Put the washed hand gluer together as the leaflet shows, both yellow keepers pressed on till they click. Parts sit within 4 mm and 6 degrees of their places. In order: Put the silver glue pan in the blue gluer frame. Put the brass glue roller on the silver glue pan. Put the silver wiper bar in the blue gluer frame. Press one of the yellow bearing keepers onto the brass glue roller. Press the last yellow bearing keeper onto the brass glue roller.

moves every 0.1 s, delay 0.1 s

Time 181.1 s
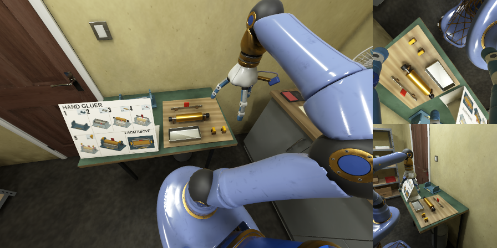C551 R546583345500600500416500445142t500418647i571541647m429541647e561545269

hold
R500497500
R500491500e500491500
R500483500e500482500
R500476500e500477500
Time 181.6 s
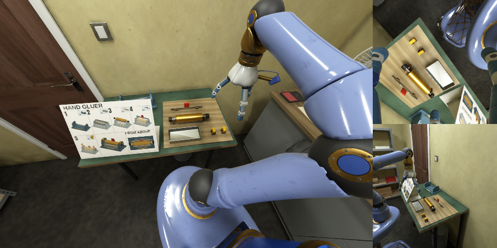C551 R546582345500600500417500445142t500418647i571541647m429541647e561546269

R500473500e499477501
R500475500e499477501
R500477500e499478500
R500479500e500479500
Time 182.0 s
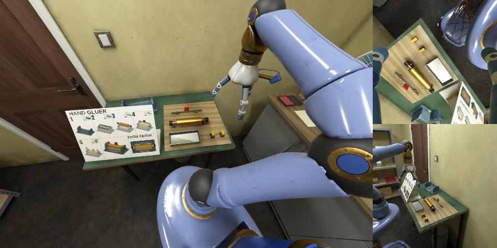C551 R546581345500600500416500445142t500418647i571541647m429541647e560546270

R499479500e500479500
R499482500e501479500
R500489500e502484499
hold
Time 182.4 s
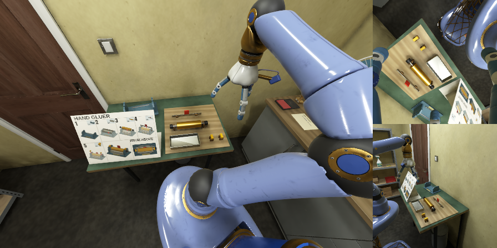C551 R546582345500600500416500445142t500418647i571541647m429541647e560546269

hold
hold
hold
hold
B502502497
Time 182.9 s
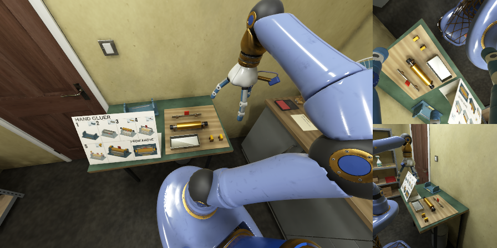C551 R546583345500600500416500445142t500418647i571541647m429541647e561545269

B507509490
B515518479
B524527468
B531535458
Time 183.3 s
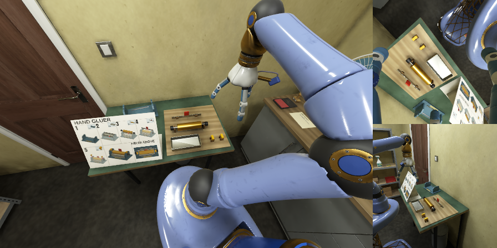C551 R546583345500600500416500445142t500418647i571541647m429541647e562545270

B536541451
B541546445
B544549442
B544549441
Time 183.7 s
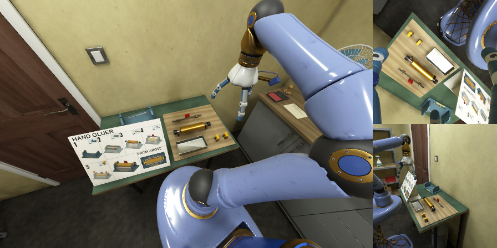C551 R546582345500600500416500445142t500418647i571541647m429541647e564545270

B543548443
B539544448
B535539454
B528532462
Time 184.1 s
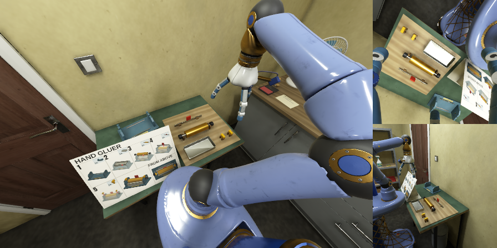C551 R546582345500600500416500445142t500418647i571541647m429541647e564545270

B521524472
B512515483
hold
R502500500
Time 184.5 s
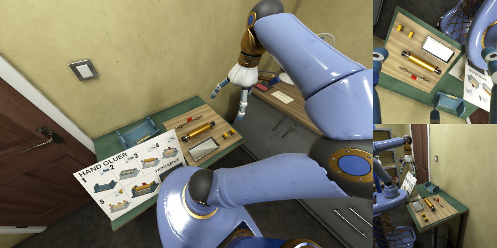C551 R546582345500600500417500445142t500418647i571541647m429541647e562545269

hold
hold
hold
hold
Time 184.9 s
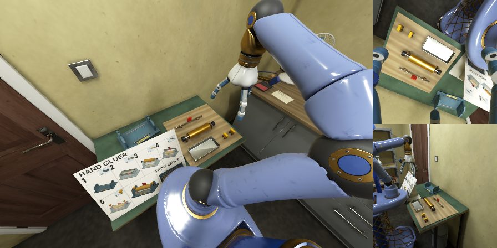C551 R546583345500600500416500445142t500418647i571541647m429541647e561545269

hold
hold
R498507500500502500500
R496515501500505500500
R492526502500510500500
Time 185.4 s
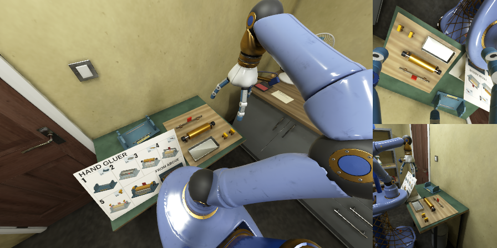C551 R546584345500600500416500446142t500418647i571541647m429541647e561545269

R490533502500515500500
R489536502500518500500
R490535502500519500500
R491533502501520500500
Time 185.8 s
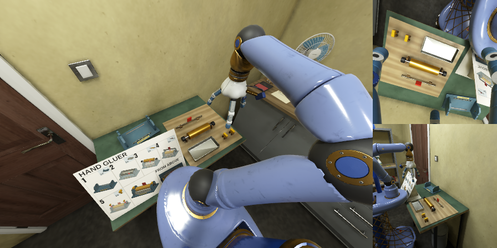C551 R542597346500600499407500463142t500418647i571541647m429541647e558543267

R491531502501520500500
R491529502501520501500
R492528502500519501500
R492527502500519500500
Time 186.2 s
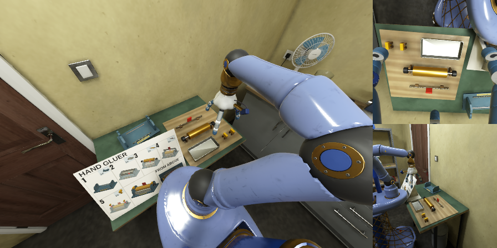C551 R538610347500600500400500492142t500418647i571541647m429541647e552540267

R493527502500520500500e486493507
R492527502501520500500
R493527502501519500500
R492526502501519500500
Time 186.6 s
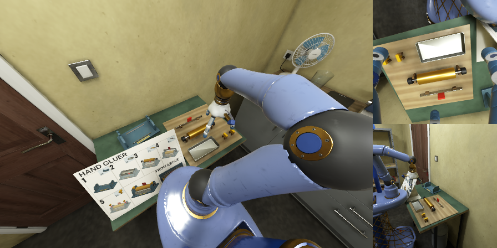C551 R534622348500600499402500521142t500418647i571541647m429541647e545537271

R492527502500520500500
R492527502500520500500
R492528502501519500500
R491530502501519500500
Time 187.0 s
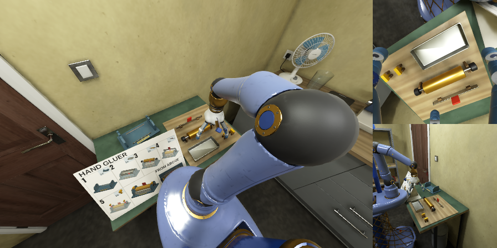C551 R531634349500600499412500547142t500418647i571541647m429541647e535534277

R491531502500520500500
R491532503501520500500e428502535
R491536504501519499500e434510539
R492540503501518500500e452516542
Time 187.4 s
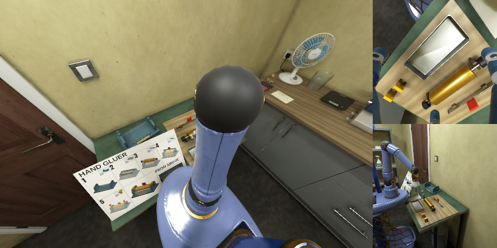C551 R527647349500600499429500571142t500418647i571541647m429541647e511533289

R492541503501516500500
R494532501500510500500
R496521499
R498510499
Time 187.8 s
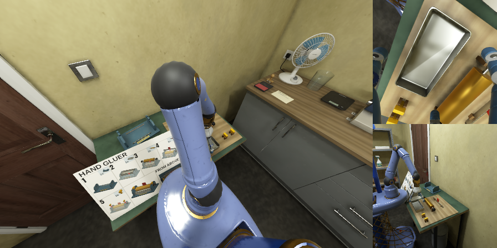C551 R523663351501600499447501584142t500418647i571541647m429541647e495539305

R499503500
hold
hold
hold
hold
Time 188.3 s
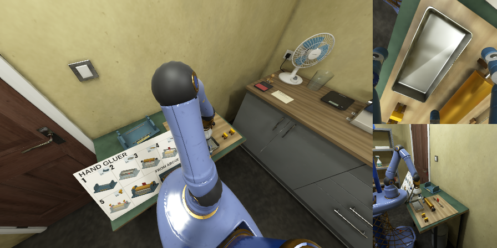C551 R523665351500600500447500585142t500418647i571541647m429541647e494540307

R497506499
R495513499501499501500
R497521500
R499525500
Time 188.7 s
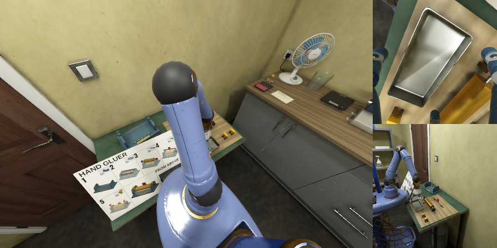C551 R521669350500600500446499584142t500418647i571541647m429541647e494541309

R500522500
R500515499500500500500
R500507499
hold
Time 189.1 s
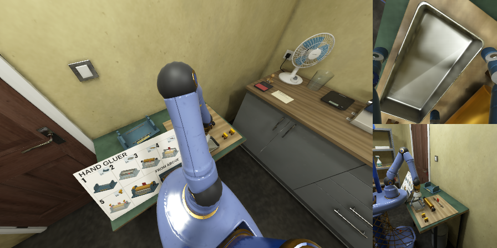C551 R521677350500600500446500584142t500418647i571541647m429541647e495545318

R500500500
Rt500503500i498499500m502499500
Rt500508500i493496500m507496500
Rt500512500i490494500m510494500
Rt500511500i490495500m510495500
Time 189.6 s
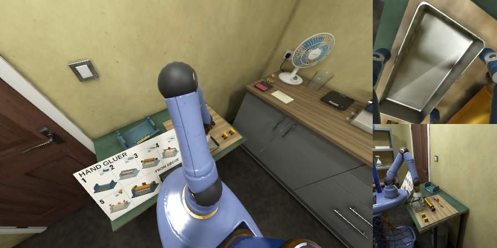C551 R521678350500600501446499584137t500424647i566538647m434538647e495545318

Rt500508500i491495500m509495500
Rt500506500i491495500m509495500
Rt500493500i501500500m509494500
Rm509493500
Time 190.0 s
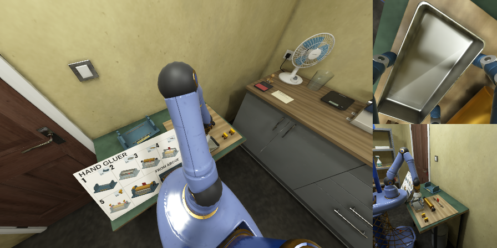C551 R521678350500600501446499584117t500431647i556534647m444534647e495545318

Rm509493500
Rt500507500i495496500m502498500
Rt500516502i485491501m508495501
Rt500521501i477487500m515490499
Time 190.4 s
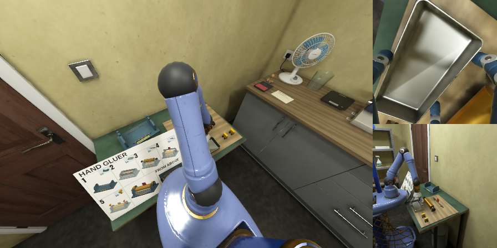C551 R521678350500600501446499584114t500427647i557533647m451529647e495545318

R500499500t500519502i480487500m519487499
R500493500t500523500i484486498m519484496
R499484501t500524500i491486498m514484497
R497471505t500523501i495487499m509482498e492490475
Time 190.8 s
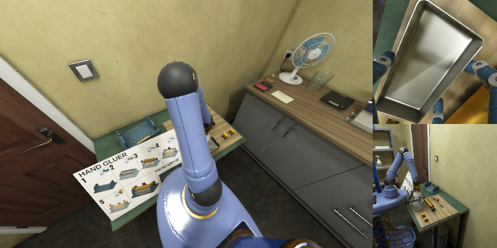C551 R521676350500600501446499584097t500429646i541530647m462529647e495545317

R492461510i496486499m506481498
R482461520
R474467529500499500500i497486500m505480498
R468478537500498500500
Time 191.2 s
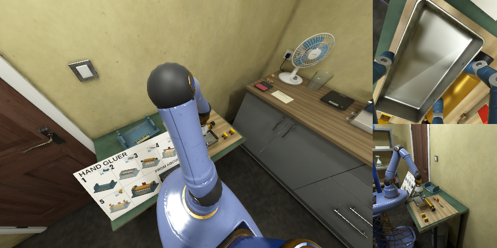C551 R516661356499600501446499584097t500429646i542530647m462529647e492540306

R464486541500498500500i499486500m504479498
R461492540500498500500e473517516
R459495538e474519516
R455497534500498501500i501486499m503479497e476518513
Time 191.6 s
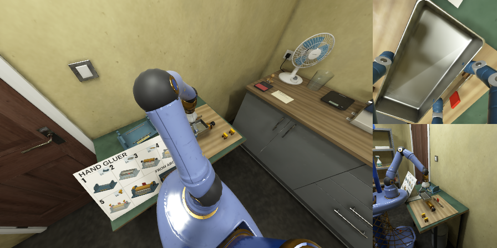C551 R501655372500600500444500583098t500429646i542530647m461528647e484544308

R452498529501497501500
R448497520501497501500t499524502i502485499
R446496511501497501500
R445496503501497501500
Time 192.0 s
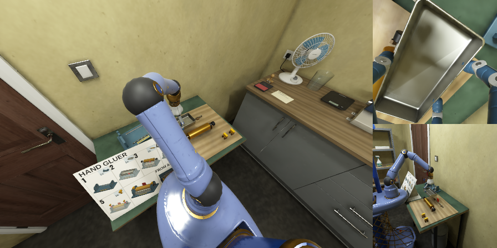C551 R480654382500600500441500581098t500428645i542529647m462528647e474552312

R445496496500497500500t499525502i503485499m503481498
R445496489500497500500e481507485
R447497484e482506483
R448496482501498501500e484505483
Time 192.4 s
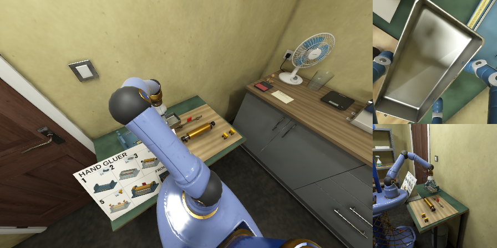C551 R457652379500600500438500578098t500428645i543529647m462528647e466555308

R448496481500498501500t499525502i502485499e485506484
R448497480500498501500t499526502e485507485
R448497480500498501500t499526502
R451498481500498500500t499526502
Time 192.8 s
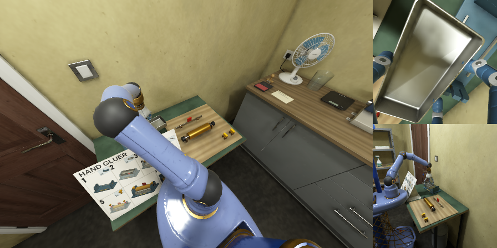C551 R435651371500600500436499577098t500428645i543528647m462528647e460558301

R456500483t499526502m503481498
R468503488t499526502
R482505493500499501500t498526502i502486499
R493504497t498526502
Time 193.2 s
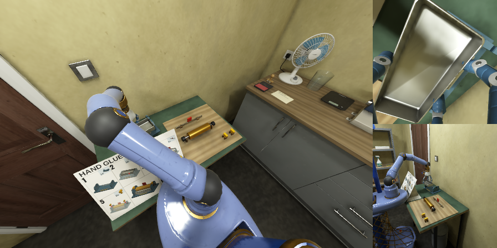C551 R419652365500600501435500576098t500428645i543528647m462528647e454562297

Rt498526502
Rt498526502
Rt498526502
Rt498526502
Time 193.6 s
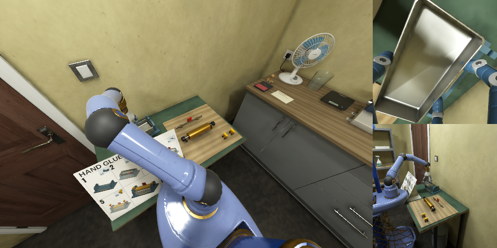C551 R418653364500600500434499575098t500428645i543528647m462528647e454563297

Rt498526502
R499499503t498526502
R496499508t498526502
R492500516t498526502
R487501524t498526502
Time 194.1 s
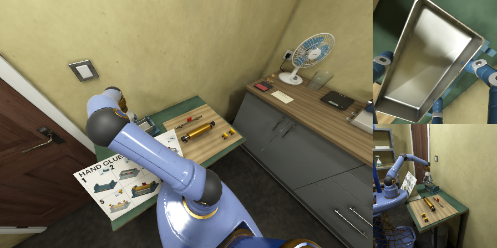C551 R416653367499600500434499575098t500428645i543528647m462528647e453564298

R485502529500500499500t498526502e490527523
R485504529501499499500t498526502
R488509522t498526502
R494514513t498526502
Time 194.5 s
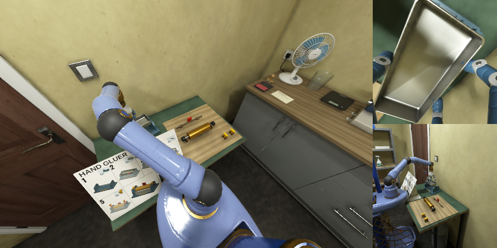C551 R410654378501600501434500575098t500428645i543528647m462528647e450574308

R498520505t498526502
R500526501t498526502
R501530500t498526502
R501531499t498526502
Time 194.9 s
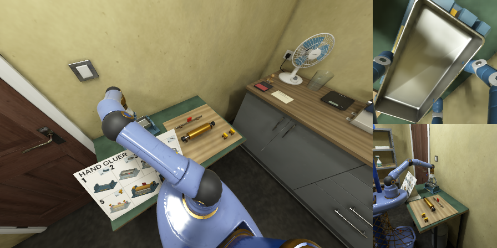C551 R409664380501600501434500575098t500428645i543528647m462528647e448580312

R501526499t499526502
R501518500t499526502
R500512500t499526502
R500509500t499526502
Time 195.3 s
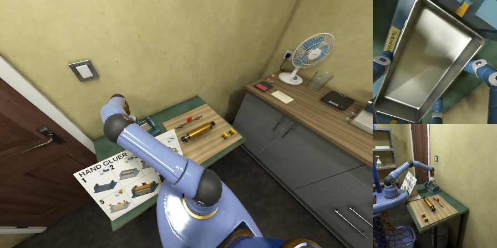C551 R409674380501600501434499575098t500428645i543528647m462528647e446584313

R500507500t499526502
Rt499526502
Rt499526502
Rt499527502
Rt499527502
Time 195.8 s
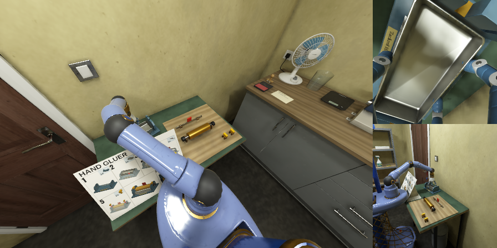C551 R409676381500600502434499575098t500427645i543528647m463528646e446585313

Rt499527502
R500501500t499527502
Rt499513502i499496500m503493499
Rt500499500i500499500m500499500
Ri501500500m499500500
Rt500499500i502500500m498500500
Rt500499500i503501500m497501500
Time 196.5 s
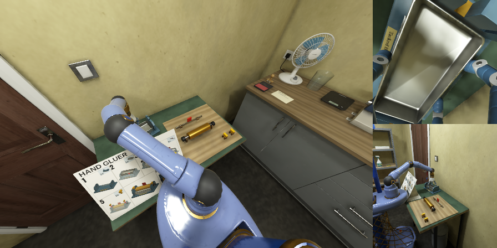C551 R409676380500600502434499575101t500424645i543529647m462529646e446585313

Rt500498500i504501500m497501500
Rt500497500i513505500m486504500
Rt500495501i517507500m475508500
Rt500494501i518508499m476509500
Rt500497502i513506500m483507500
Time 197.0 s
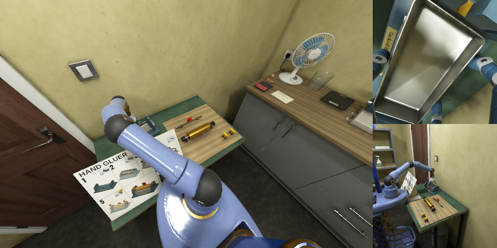C551 R409676380501600501434499575119t500421645i554533647m450533647e446585313

Ri507503499
Rt500502501i503501500
Rt500504500
Rt500504500
R500496500t500503500m500499500
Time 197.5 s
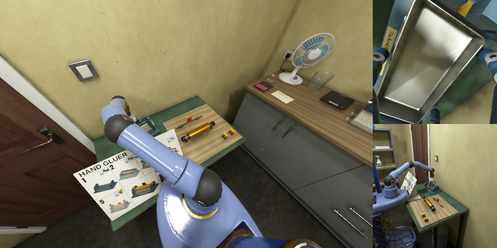C551 R409676380501600501434499575141t500420647i567539647m433540647e446585313

R500490500
R500480500
R500470500e503488495
R503463500e505484494
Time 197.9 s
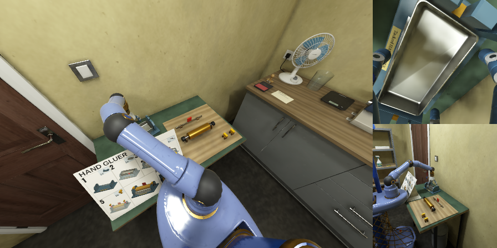C551 R409670380501600501434499575140t500422647i567539647m433539647e447583313

R509463499e508481494
R522468500t500505500i495497500m504498500e511476493
R537476500499501500500t500511500i490494500m509495500e514472492
R549485500499502500500t500511500i490494500m510495500
